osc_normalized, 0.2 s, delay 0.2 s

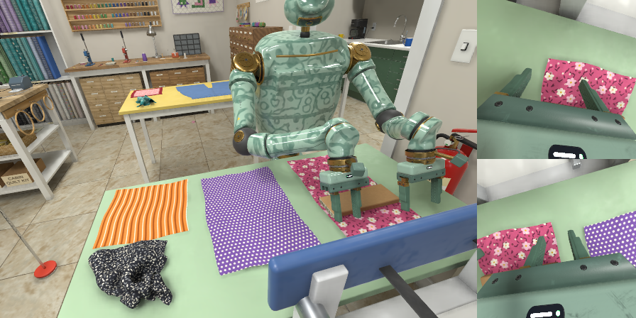R 623 -125 884, 44 -2 -90, -1 -100 1, 44. L 629 109 868, 36 1 -93, 0 -100 -1, 94. Base. Camera 995 -493 1338, -84 19 -51, 25 97 -5

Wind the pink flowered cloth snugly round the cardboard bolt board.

[0.074, 0.063, -0.083, 0.001, 0.058, -0.003, 0.20, 0.052, -0.007, -0.046, 0.004, 0.024, 0.002, -0.59, 0.000, 0.000, 0.000]
